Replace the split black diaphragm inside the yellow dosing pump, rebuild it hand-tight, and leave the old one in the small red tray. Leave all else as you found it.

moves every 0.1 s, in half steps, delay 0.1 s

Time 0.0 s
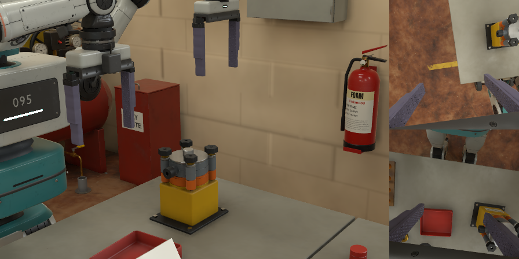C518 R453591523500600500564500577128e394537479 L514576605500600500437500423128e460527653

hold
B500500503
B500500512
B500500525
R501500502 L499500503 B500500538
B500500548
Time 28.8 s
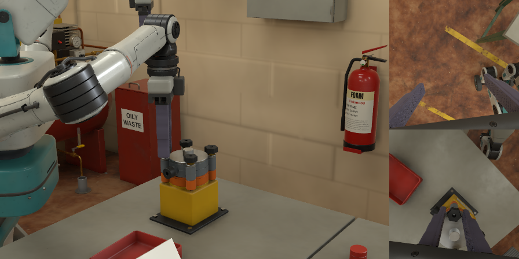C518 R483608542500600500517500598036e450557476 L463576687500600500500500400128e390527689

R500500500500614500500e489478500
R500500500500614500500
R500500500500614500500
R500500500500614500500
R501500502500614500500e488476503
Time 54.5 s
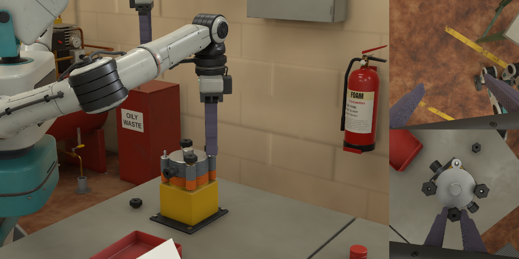C518 R508609544501600500491500600026e458558490 L463576687500600500500500400128e390527689

hold
R500500500500500500500
hold
hold
R500500500500550500500e496488502
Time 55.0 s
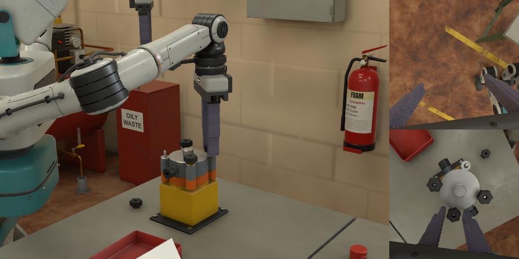C518 R508608544500600500481500598036e458558491 L463576687500600500500500400128e390527689

R502500499500598500500
R500500500500612500500
R500500500500614500500
R500500500502614499500
R500500500502614499500e494484501
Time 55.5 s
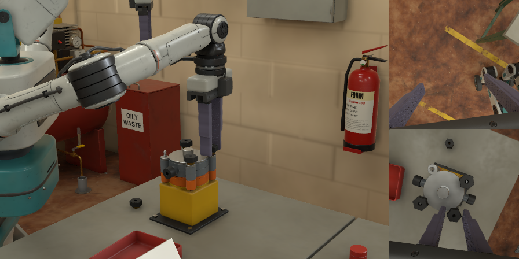C518 R508608544500600499557501582036e457555491 L463576687500600500500500400128e390527689

R500500500500614500500
R500498500500614500500
R500500500500616500500
R500500500500616500500
R500500500500614500500e493482503
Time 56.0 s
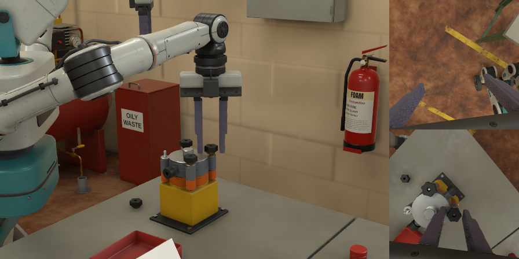C518 R508608544500600500599500487036e456552492 L463576687500600500500500400128e390527689

R500500500502614499500
R500500500502614499500
R500500500500614500500
R501500502500614500500e491480509
R500500500500614500500
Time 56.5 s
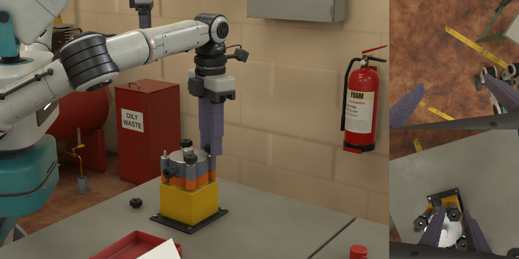C518 R508608544500600500535500406036e454548492 L463576687500600500500500400128e390527689

R500500500500614500500
R500500500500614500500
R500500500500614500500
R500498500500614500500e490476513
R500500500500614500500
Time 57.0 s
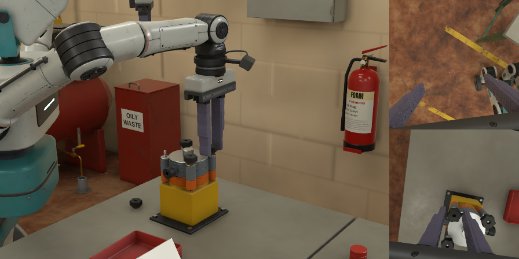C518 R508608544500600500433500426036e451543494 L463576687500600500500500400128e390527689

R500500500500614500500
R500500500500614500500
R500500500500606500464
R500500500500566500500
R500500500500524500500
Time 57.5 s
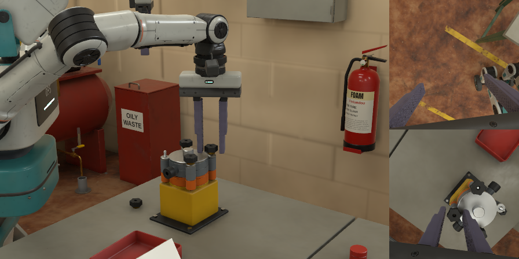C518 R508608544501600500403501523036e449537498 L463576687500600500500500400128e390527689

R500500500
hold
hold
hold
hold
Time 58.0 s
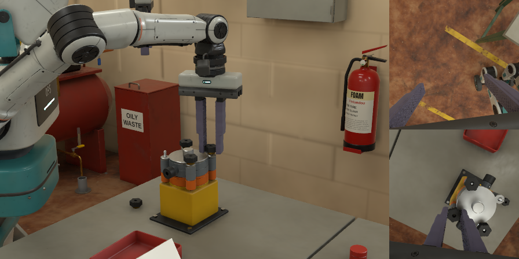C518 R508609544501600500406501533026e448537498 L463576687500600500500500400128e390527689

R500500500500492500500
R500498500500450500500
R500498500500408500500
R500498500500390500500e509516491
R500498500498386501500
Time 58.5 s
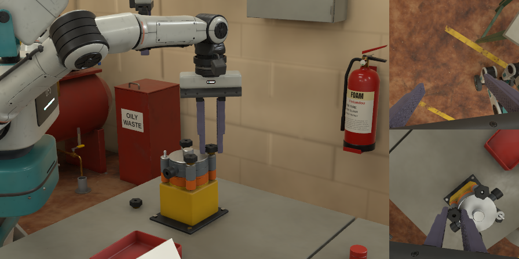C518 R508609544500600500401500487026e449539496 L463576687500600500500500400128e390527689

R500498500498386501500
R500498500500386500500
R500498500500386500500
R500498500500386500500
R500498500500386500500e508514494
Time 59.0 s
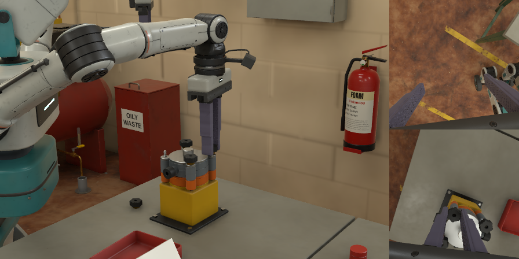C518 R508608544500600500466500406026e452544494 L463576687500600500500500400128e390527689

R500498500500384500500
R500498500500384500500
R500498500500386500500
R501498502500386500500e506512499
R501498502500386500500
